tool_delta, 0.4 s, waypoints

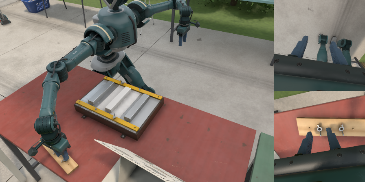R -363 786 483, 0 100 0, -88 0 48, 36. L 277 698 1276, 1 100 -1, -55 0 -83, 57. Base. Camera 842, -3 66 75, 100 5 0

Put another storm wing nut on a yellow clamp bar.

R501501520500500499486 L500500500 B500500500
